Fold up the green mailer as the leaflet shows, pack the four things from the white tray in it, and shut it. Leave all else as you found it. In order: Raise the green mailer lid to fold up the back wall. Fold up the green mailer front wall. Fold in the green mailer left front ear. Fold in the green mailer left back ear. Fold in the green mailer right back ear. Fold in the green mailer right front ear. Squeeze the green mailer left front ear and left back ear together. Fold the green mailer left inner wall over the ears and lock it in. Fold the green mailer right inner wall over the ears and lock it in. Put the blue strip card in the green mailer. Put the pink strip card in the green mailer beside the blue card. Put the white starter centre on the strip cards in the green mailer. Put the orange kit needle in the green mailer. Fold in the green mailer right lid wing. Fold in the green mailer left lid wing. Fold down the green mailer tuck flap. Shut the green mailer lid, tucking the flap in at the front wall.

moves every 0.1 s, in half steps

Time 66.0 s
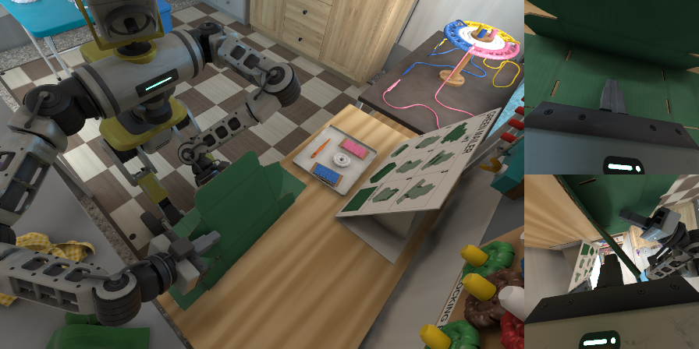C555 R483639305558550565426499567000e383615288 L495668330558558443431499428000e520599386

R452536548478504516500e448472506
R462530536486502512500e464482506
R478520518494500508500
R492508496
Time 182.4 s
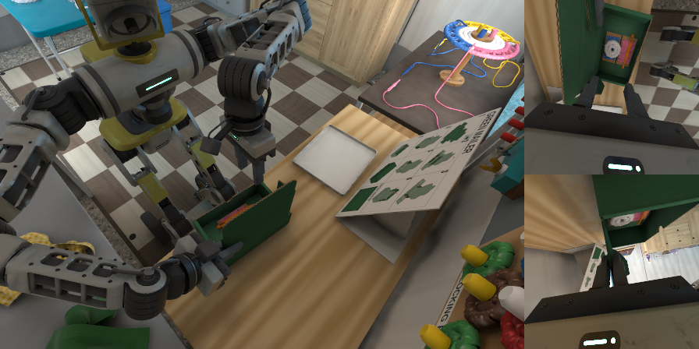C555 R497642302561553558431500572008e393604287 L503614329508599490440513579046e521566403

L506426472488500492500e472472494
L516448466490500494500
L534472450494500496500
L550492434496500496500
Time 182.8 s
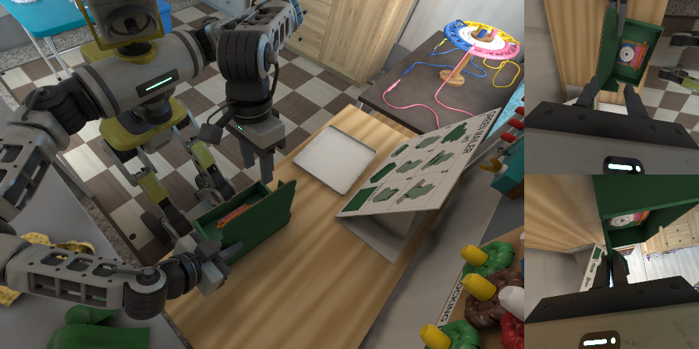C555 R497642302562553558431500572008e393604287 L508601319513598483441522577046e515563399

L556504428496500496500
L554506430496500496500
L544516444
L530528462496500498500
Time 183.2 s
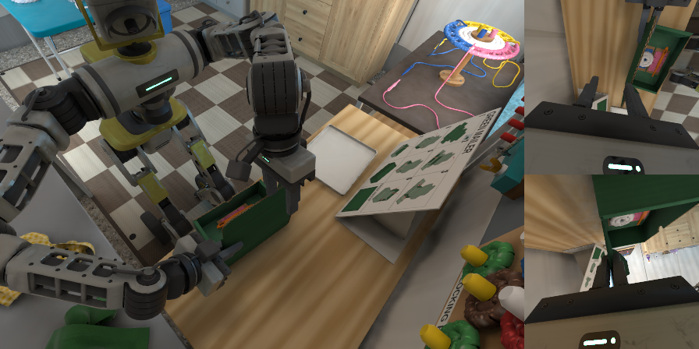C555 R497642302561553558431500572008e393604287 L518604306515597481441524577046e507570386

L516536480
L504540496e518506506
L486528518504500502500
L474514536508500504500
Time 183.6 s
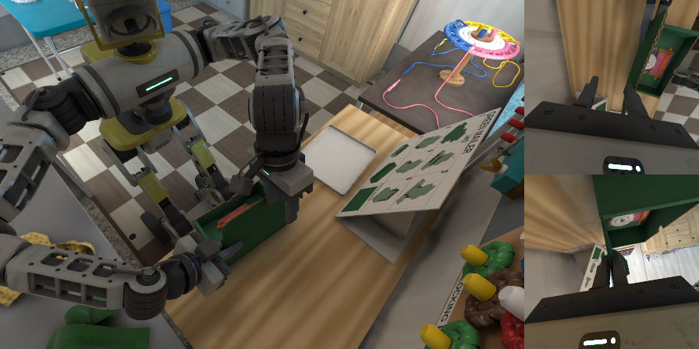C555 R496642302561553558431500572008e393604287 L517610307514597482441523577046e509572387

L468522542512500510500
L468542540516500514500
L476564530522500516500
L488578516524500516500
